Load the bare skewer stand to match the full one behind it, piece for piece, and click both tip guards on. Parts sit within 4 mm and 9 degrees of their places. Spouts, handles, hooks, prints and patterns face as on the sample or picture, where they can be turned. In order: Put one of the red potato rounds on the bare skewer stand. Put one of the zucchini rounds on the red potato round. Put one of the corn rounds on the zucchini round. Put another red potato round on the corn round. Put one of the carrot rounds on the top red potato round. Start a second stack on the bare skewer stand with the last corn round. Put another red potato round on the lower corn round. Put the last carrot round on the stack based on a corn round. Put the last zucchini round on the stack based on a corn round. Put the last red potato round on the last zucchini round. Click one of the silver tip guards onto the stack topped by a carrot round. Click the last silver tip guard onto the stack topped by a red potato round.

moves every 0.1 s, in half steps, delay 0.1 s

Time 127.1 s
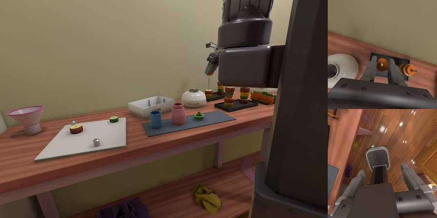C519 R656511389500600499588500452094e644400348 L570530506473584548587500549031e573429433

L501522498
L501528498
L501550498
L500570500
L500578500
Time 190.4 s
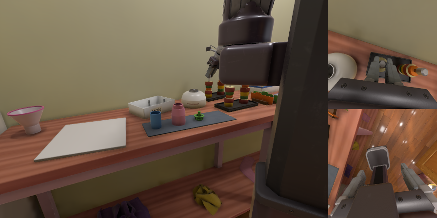C519 R656511389500600500588500452094e644400347 L570535506473583549587499549020e573433435

L501522498
hold
hold
L501516498
L501508498
L501500498
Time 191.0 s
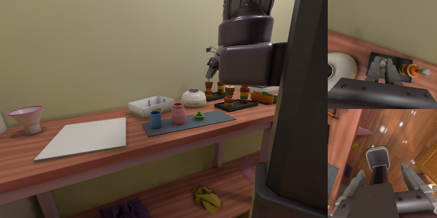C519 R656511389500600500588500452094e644400347 L570536506472583549587500549019e574434436

L501494498
hold
L501492498
hold
hold
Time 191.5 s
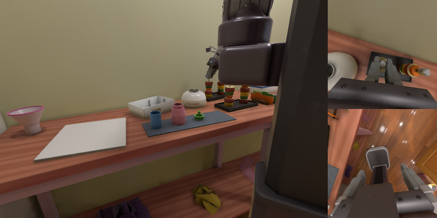C519 R656511389500600499588500452094e644400347 L570536506473584547587500549019e573433435

L501492498500500500540
L501492498500500500540
L501498496500500500524
hold
L500496497
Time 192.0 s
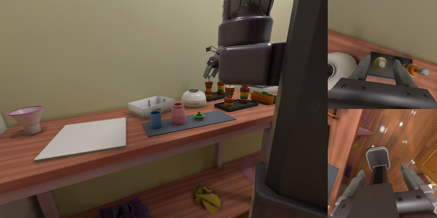C519 R656511389500600500588500452094e644400347 L570535506473584547587500549060e573433435

L503478490
L507458482
L515438469
L523426459
L527424450498500499500
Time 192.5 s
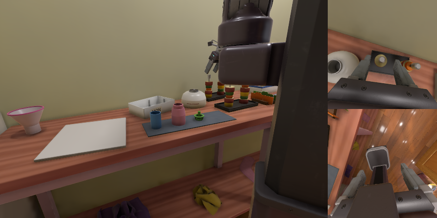C519 R656511389500600499588500452094e644400347 L572526502473584548587500549060e574426431

L528430446
L523442452
L519458464
L510478478
hold
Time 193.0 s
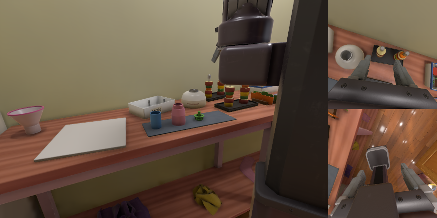C519 R656511389500600499588500452094e644400347 L578511491474584548587500549060e575412419

hold
hold
hold
hold
L498498496
hold
